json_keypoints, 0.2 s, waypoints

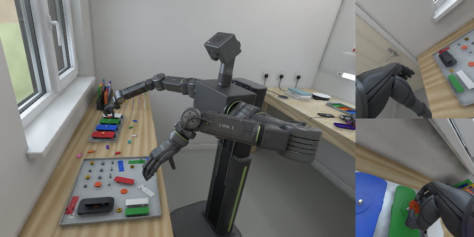R 501 -661 862, -1 0 -100, 65 -76 0, 13, tips 15 21 91, 15 56 92, 5 37 56, -8 35 50, -18 34 45. L 476 272 1083, 0 0 -100, -100 0 0, 81, tips 13 10 103, 18 -89 104, 3 -90 105, -11 -90 102, -24 -88 86. Base. Camera 692 779 1525, -42 -81 -42, -90 43 8
{"right": {"points": [501.8, -660.8, 982.3, 490.1, -648.4, 862.4, 511.6, -673.5, 862.3], "thumb": [14.6, 21.1, 90.5], "index": [14.6, 56.4, 91.6], "middle": [4.9, 37.0, 56.4], "ring": [-8.2, 34.5, 49.9], "little": [-18.1, 33.8, 45.4]}, "left": {"points": [476.2, 271.6, 1202.9, 425.6, 271.6, 1083.0, 526.2, 271.7, 1082.8], "thumb": [12.6, 10.3, 103.3], "index": [17.7, -89.0, 104.3], "middle": [3.3, -89.5, 105.2], "ring": [-10.5, -90.1, 102.1], "little": [-23.7, -87.9, 85.7]}, "base": [0.0, 0.0, 0.000]}

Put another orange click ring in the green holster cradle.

{"right": {"points": [500.9, -660.8, 979.2, 494.1, -653.6, 859.2, 507.1, -668.8, 859.2], "thumb": [14.7, 22.9, 89.5], "index": [15.3, 52.0, 89.7], "middle": [4.9, 37.0, 56.9], "ring": [-8.3, 34.6, 49.6], "little": [-17.9, 33.8, 45.4]}, "left": {"points": [476.4, 271.8, 1202.8, 425.8, 271.6, 1083.0, 526.4, 271.7, 1082.7]}}
